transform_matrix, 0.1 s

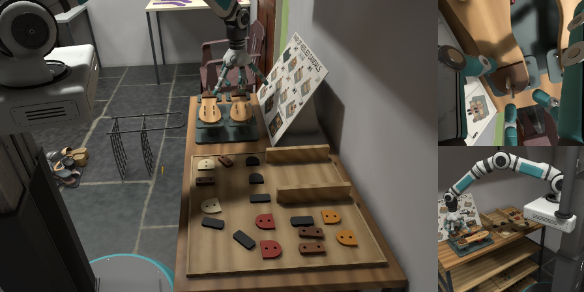R 625 369 915, 0 0 -100, -11 99 0, 63, tips 0 -41 142, 104 -34 137, 23 31 141, -23 31 141, -104 -34 137. Base. Camera 298 -762 1442, 17 81 -56, 97 -24 -4
matrix: -0.994 -0.112 0.000 0.625 -0.112 0.994 -0.003 0.369 0.000 -0.003 -1.000 0.915; gripper: 0.063; thumb: 0.000 -0.041 0.142; index: 0.104 -0.034 0.137; middle: 0.023 0.031 0.141; ring: -0.023 0.031 0.141; little: -0.104 -0.034 0.137
base: 0.000 0.000 0.000

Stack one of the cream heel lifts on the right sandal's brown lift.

matrix: -0.997 -0.079 -0.002 0.603 -0.079 0.997 -0.004 0.333 0.002 -0.004 -1.000 0.944; gripper: 0.059; thumb: 0.000 -0.038 0.140; index: 0.113 -0.037 0.129; middle: 0.021 0.029 0.139; ring: -0.022 0.031 0.140; little: -0.113 -0.037 0.129
